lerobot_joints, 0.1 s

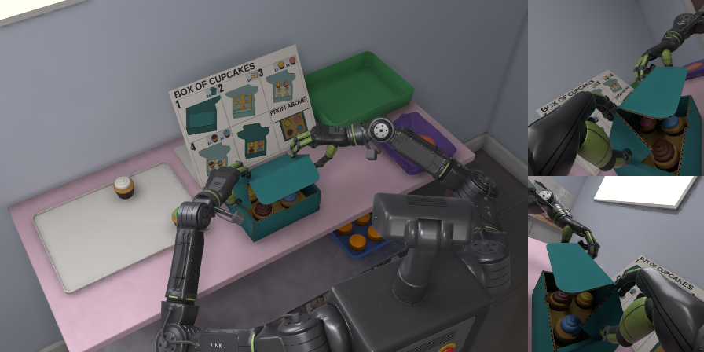R joints 65 38 -52 85 106 -45 -29, 584 -58 154, 17 56 -81, 45 68 57, 56, tips 15 12 124, 24 83 125, 6 83 125, -10 40 66, -22 39 60. L joints 46 44 -28 103 82 -50 -9, 560 141 154, 31 -50 -81, -62 54 -57, 56, tips 15 -11 124, 24 -82 125, 7 -82 125, -10 -40 67, -21 -39 60. Torso joints 362. Base. Camera -489 535 1422, 62 -27 -74, -41 -91 -1
{"right_j1.pos": 65.4, "right_j2.pos": 37.9, "right_j3.pos": -52.4, "right_j4.pos": 85.3, "right_j5.pos": 106.0, "right_j6.pos": -45.4, "right_j7.pos": -29.3, "right_grip.pos": 58, "right_thumb_x.pos": 15.3, "right_thumb_y.pos": 11.9, "right_thumb_z.pos": 123.9, "right_index_x.pos": 24.0, "right_index_y.pos": 83.2, "right_index_z.pos": 125.4, "right_middle_x.pos": 6.1, "right_middle_y.pos": 82.8, "right_middle_z.pos": 125.2, "right_ring_x.pos": -10.1, "right_ring_y.pos": 40.3, "right_ring_z.pos": 66.2, "right_little_x.pos": -21.7, "right_little_y.pos": 38.7, "right_little_z.pos": 59.7, "left_j1.pos": 45.9, "left_j2.pos": 44.0, "left_j3.pos": -27.7, "left_j4.pos": 102.6, "left_j5.pos": 82.1, "left_j6.pos": -50.4, "left_j7.pos": -9.1, "left_grip.pos": 58, "left_thumb_x.pos": 15.3, "left_thumb_y.pos": -11.2, "left_thumb_z.pos": 124.0, "left_index_x.pos": 23.9, "left_index_y.pos": -82.1, "left_index_z.pos": 125.2, "left_middle_x.pos": 6.5, "left_middle_y.pos": -82.3, "left_middle_z.pos": 125.1, "left_ring_x.pos": -9.9, "left_ring_y.pos": -40.2, "left_ring_z.pos": 66.6, "left_little_x.pos": -21.4, "left_little_y.pos": -39.2, "left_little_z.pos": 60.0, "t1.pos": 362.2, "forward.pos": 0.0, "left.pos": 0.0, "turn_left.pos": 0.0}

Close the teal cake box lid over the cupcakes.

{"right_j1.pos": 65.4, "right_j2.pos": 37.9, "right_j3.pos": -52.4, "right_j4.pos": 85.3, "right_j5.pos": 106.0, "right_j6.pos": -45.4, "right_j7.pos": -29.3, "right_grip.pos": 56, "right_thumb_x.pos": 15.0, "right_thumb_y.pos": 11.6, "right_thumb_z.pos": 123.9, "right_index_x.pos": 23.3, "right_index_y.pos": 78.5, "right_index_z.pos": 125.4, "right_middle_x.pos": 6.1, "right_middle_y.pos": 82.6, "right_middle_z.pos": 125.1, "right_ring_x.pos": -10.2, "right_ring_y.pos": 40.3, "right_ring_z.pos": 65.3, "right_little_x.pos": -21.5, "right_little_y.pos": 38.6, "right_little_z.pos": 59.8, "left_j1.pos": 46.7, "left_j2.pos": 43.9, "left_j3.pos": -27.7, "left_j4.pos": 102.4, "left_j5.pos": 80.9, "left_j6.pos": -51.4, "left_j7.pos": -2.1, "left_grip.pos": 90, "left_thumb_x.pos": 15.3, "left_thumb_y.pos": 6.0, "left_thumb_z.pos": 124.0, "left_index_x.pos": 22.8, "left_index_y.pos": -101.2, "left_index_z.pos": 125.2, "left_middle_x.pos": 6.5, "left_middle_y.pos": -100.1, "left_middle_z.pos": 125.1, "left_ring_x.pos": -10.3, "left_ring_y.pos": -40.2, "left_ring_z.pos": 66.2, "left_little_x.pos": -21.1, "left_little_y.pos": -39.3, "left_little_z.pos": 60.3, "t1.pos": 362.2, "forward.pos": -0.1, "left.pos": -0.1, "turn_left.pos": 0.0}
